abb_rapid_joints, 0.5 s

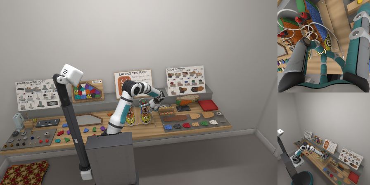R joints 47 30 100 41 49 93, 544 -340 148, 45 24 -86, -86 -14 -49, 12, tips 0 -14 133, 109 -36 133, 8 11 133, -8 11 133, -109 -35 133. Torso joints 693. Base. Camera -838 -131 1203, 85 -6 -53, -10 -99 -5
MoveAbsJ [47.3,30.1,100.1,40.9,49.2,93.5], vmax, fine, tool0;
g_MoveTo 12.0;
Set_thumb [0.0,-14.0,132.6];
Set_index [108.8,-35.6,132.9];
Set_middle [8.3,11.3,132.7];
Set_ring [-8.3,11.1,132.6];
Set_little [-109.1,-34.9,132.7];
Set_torso [692.5];
Set_base [0.0,0.0,0.0];

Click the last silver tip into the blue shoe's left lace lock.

MoveAbsJ [48.3,33.3,102.3,23.6,45.8,58.3], vmax, fine, tool0;
g_MoveTo 12.4;
Set_thumb [0.0,-14.2,132.7];
Set_index [112.8,-36.6,128.8];
Set_middle [8.6,11.5,133.0];
Set_ring [-8.4,11.4,132.8];
Set_little [-112.9,-36.3,128.9];
Set_base [0.0,0.1,0.0];
